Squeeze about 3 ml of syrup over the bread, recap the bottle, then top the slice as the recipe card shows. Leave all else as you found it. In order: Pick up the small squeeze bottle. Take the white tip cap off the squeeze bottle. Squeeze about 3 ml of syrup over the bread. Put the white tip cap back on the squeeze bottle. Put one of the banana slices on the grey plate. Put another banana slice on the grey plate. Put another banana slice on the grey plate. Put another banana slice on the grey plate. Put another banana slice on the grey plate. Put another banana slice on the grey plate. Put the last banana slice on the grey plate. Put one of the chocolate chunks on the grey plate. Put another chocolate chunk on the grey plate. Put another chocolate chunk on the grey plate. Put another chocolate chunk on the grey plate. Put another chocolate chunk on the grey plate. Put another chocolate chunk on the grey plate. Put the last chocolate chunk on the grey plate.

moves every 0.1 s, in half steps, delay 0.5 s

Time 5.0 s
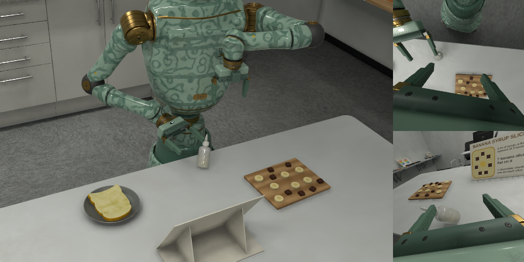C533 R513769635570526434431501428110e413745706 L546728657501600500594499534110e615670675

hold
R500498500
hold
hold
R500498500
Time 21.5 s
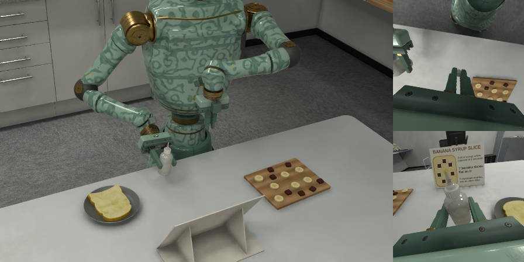C533 R489763597543531415414485451044e409742688 L529747635500600500592500539009e594685664

R391498425487508562500
R406498436488502572500
R420498447490496577500
R439498463491490578500
R457498478494486578500
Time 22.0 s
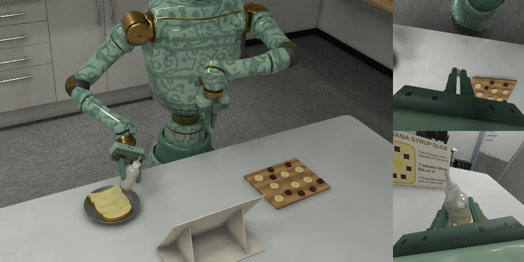C533 R460762574518529406418451470044e403734680 L529747635500600500592500539009e594685664

R474498489495484579500
R487500493494484578500
R497498497495484576500
R503498500495482576500
R507496501495482576500
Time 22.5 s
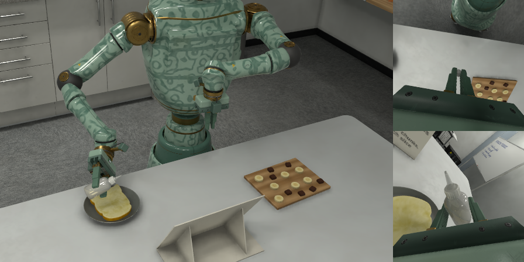C533 R438762560502525403470408475044e398724670 L529747635500600500592500539009e594685664

R511498503495484576500
R516498501495484576500
R517498500495484576500
R518496501495486574500
R520498503495488568500
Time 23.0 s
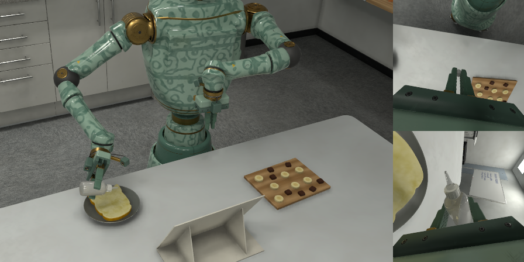C533 R436762558501522402543412481044e397718665 L529747635500600500592500539009e594685664

R516498501496490552500
R510498501499494533500
R504498501499498516500
hold
R501498501
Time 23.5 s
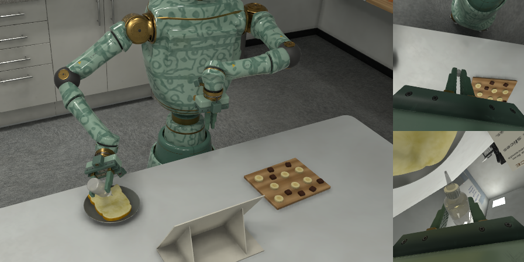C533 R440761558500519402592462493044e398717661 L529747635500600500592500539009e594685664

hold
R501500501500500500490
hold
hold
hold
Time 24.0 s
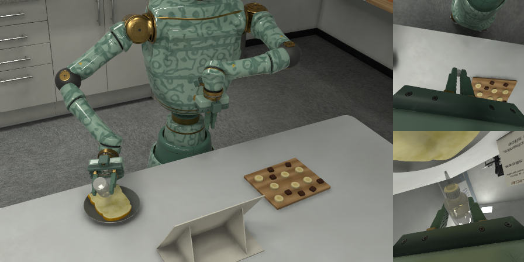C533 R442761558500517402599483497044e399718660 L529747635500600500592500539009e594685664

hold
hold
hold
hold
hold
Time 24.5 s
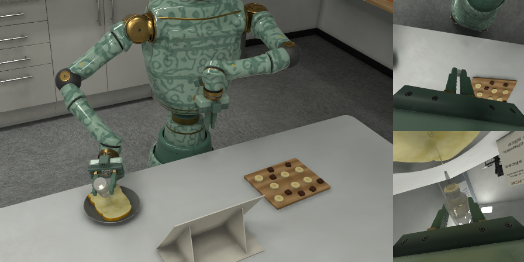C533 R443762558500517402599483497043e399718660 L529747635500600500592500539009e594685664

hold
hold
hold
hold
hold
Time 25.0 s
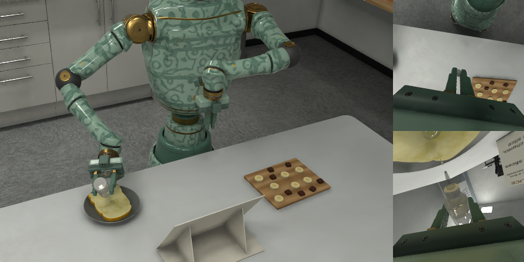C533 R443762558500517402599483497043e399718660 L529747635500600500592500539009e594685664

hold
hold
hold
hold
hold
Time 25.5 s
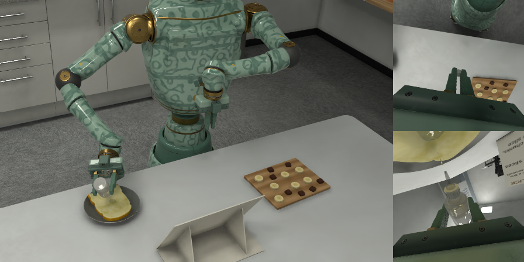C533 R443762558500517402599483497043e399718660 L529747635500600500592500539009e594685664

hold
hold
hold
hold
hold
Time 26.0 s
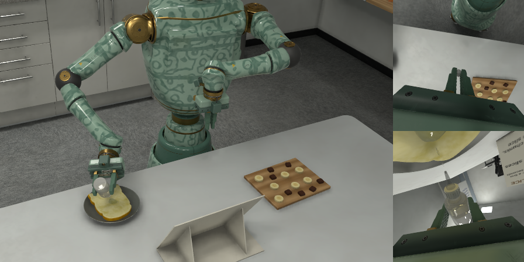C533 R443762558500517402599483497043e399718660 L529747635500600500592500539009e594685664

hold
hold
hold
hold
hold
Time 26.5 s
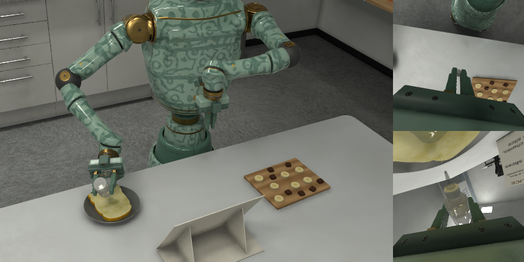C533 R443762558500517402599483497043e399718660 L529747635500600500592500539009e594685664

hold
hold
hold
R500498500500498500509 L501500501500500500509
R499498501500500497500
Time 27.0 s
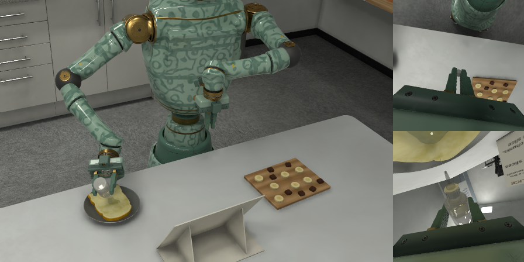C533 R443762558500517402599483497043e399718660 L529747635500600500592500539009e594685664

R496498501500502489500
R493498502501504476500
R487498502502508458500
R482498502503512439500
R480500500505514429509
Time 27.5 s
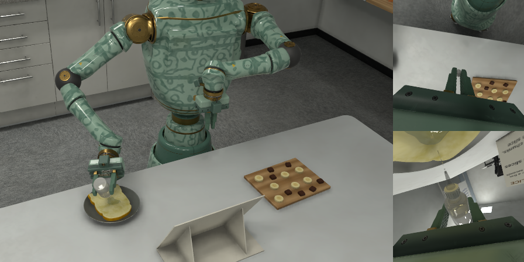C533 R443761558501517402598483498043e399718660 L529747635500600500592500539010e594685664

R480500500505514426500
R484498502505516424500
R487498502505516424500
R493500502505516424500
R496500501505518424500
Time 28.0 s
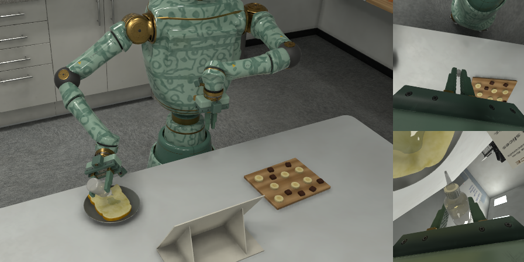C533 R439761558500519402584447490044e398717662 L529747635500600500592500539010e594685664

R501500501503518422500
R509498506503516422500
R520498514505516424500
R534498522507514424500
R551500533507512424500
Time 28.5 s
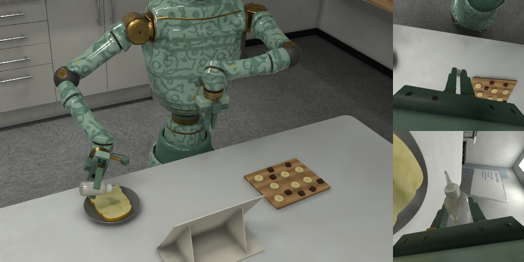C533 R436762558501523403526406478044e397718665 L529747635500600500592500539010e594685664

R570500546507508424500e516540535
R587500560509502428500e518542542
R601498571512496433500e519540544
R607498579513490443500e520538542
R610500582514486455500
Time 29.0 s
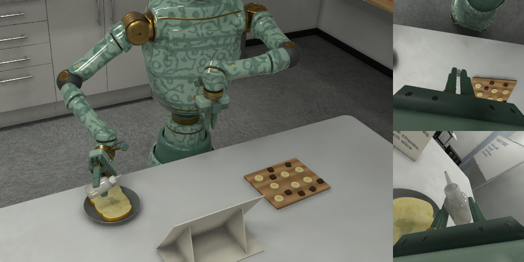C533 R441762562504527404453415475044e398724669 L529747635500600500592500539010e594685664

R607502582514482463500
R606504583512480467500
R607506588512478473500
R606510589512476479500
R604514588512474481500
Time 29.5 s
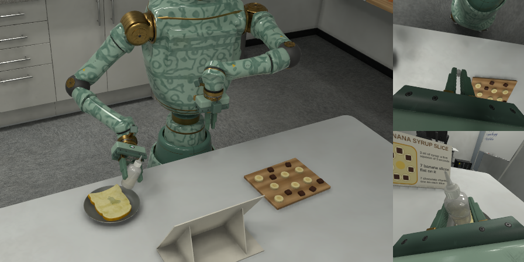C533 R470762582525530408413465465044e404736682 L529747635500600500592500539010e594685664

R604516588510472484500
R603524589507470490500
R599532588506470494500
R585542577503472497500
R569546561500474500500e531518511
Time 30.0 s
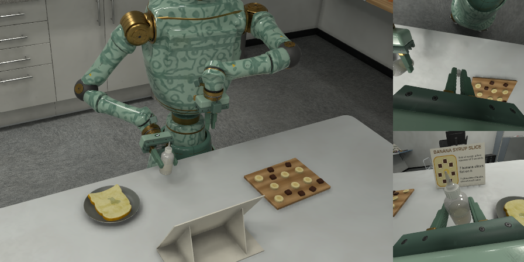C533 R499765605550531419416493446044e411743689 L529747635500600500592500539010e594685664

R546544542500482503500e524514510
R524536527500490503500 L497500500
R512530514499494501500 L487502493
R504526507 L477510489
R501516501 L477534489
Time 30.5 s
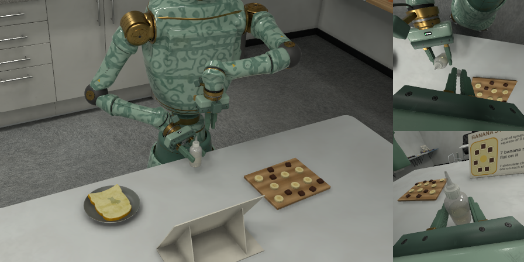C533 R521772624568530434430501428044e418748692 L529747635500600500592500539010e594685664

R501506501 L483554492
L490550496
L497532500
R499500501 L500514500
hold
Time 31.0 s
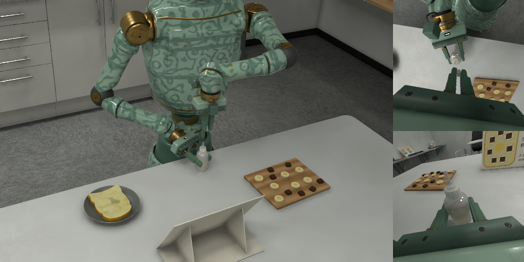C533 R527781629573531439436500423044e423751695 L526750633500600501592499539010e590687663

hold
hold
hold
R500500500500500500490 L501502501500500500490
L501506501
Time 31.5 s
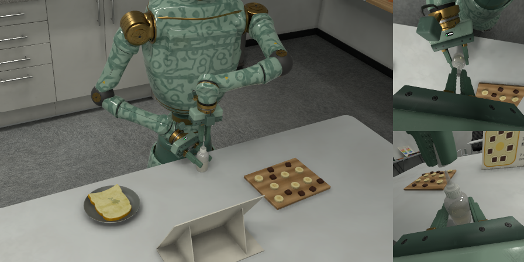C533 R527781629573531439436500423044e423751695 L525758632500600500592500539010e588693664

L501514501e501518504
L501520501
L499522501
L499522501
L499522501
